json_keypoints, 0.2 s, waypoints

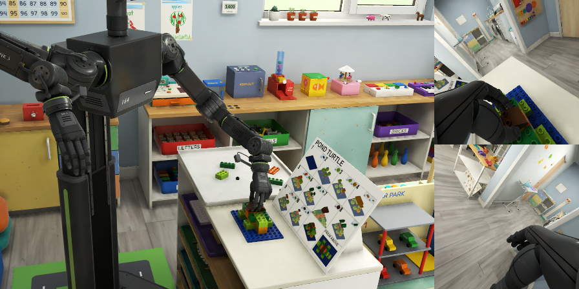R 277 -442 421, -1 0 -100, 92 -39 -1, 81, tips 13 -10 103, 18 89 104, 3 90 105, -11 90 102, -24 88 86. L 490 152 73, -13 -12 -98, -67 74 0, 26, tips 12 -19 105, 20 -58 106, 5 -58 105, -9 -36 47, -18 -35 42. Base. Camera 1008 -1177 910, -41 82 -40, 88 47 5
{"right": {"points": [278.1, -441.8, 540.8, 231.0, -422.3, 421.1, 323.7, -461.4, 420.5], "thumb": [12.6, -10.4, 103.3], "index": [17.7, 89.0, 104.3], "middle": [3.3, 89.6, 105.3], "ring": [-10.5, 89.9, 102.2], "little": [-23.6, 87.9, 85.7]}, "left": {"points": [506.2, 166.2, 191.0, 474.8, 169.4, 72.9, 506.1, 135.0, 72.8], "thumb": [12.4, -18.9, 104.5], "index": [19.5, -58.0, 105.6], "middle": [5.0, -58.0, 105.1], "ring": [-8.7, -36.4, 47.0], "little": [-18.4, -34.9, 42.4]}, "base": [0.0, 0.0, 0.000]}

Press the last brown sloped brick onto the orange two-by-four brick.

{"right": {"points": [278.3, -441.7, 540.8, 231.3, -422.2, 421.1, 324.0, -461.3, 420.6], "thumb": [12.5, -10.3, 103.3]}, "left": {"points": [505.9, 166.5, 188.7, 479.5, 164.2, 70.6, 500.7, 140.9, 70.5], "thumb": [13.1, -37.9, 99.5], "index": [18.6, -48.6, 103.0], "middle": [4.6, -49.7, 102.6], "ring": [-9.1, -35.8, 47.5], "little": [-17.8, -34.4, 43.1]}}
